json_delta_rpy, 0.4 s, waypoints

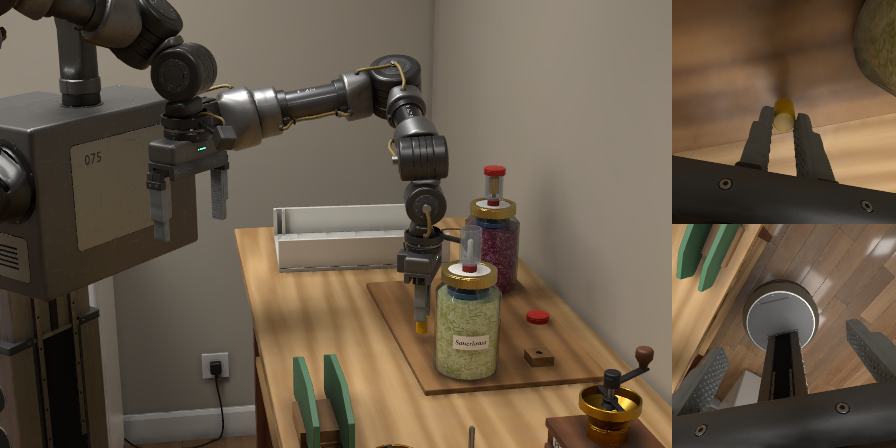R 371 -109 347, 0 0 -100, 0 -100 0, 110. L 482 374 66, 0 0 -100, 29 -96 0, 20. Base. Camera 1270 -1117 764, -52 80 -30, 84 55 0

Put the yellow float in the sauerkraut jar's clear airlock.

{"right": {"position": {"x": -0.5, "y": -0.4, "z": 0.1}}, "left": {"position": {"x": 28.5, "y": -16.3, "z": 154.3}, "rotation": {"roll": -0.2, "pitch": 0.0, "yaw": -17.9}, "grip": 0.15}, "base": {"forward": 0.3, "left": 0.0, "turn_left": 0.0}}
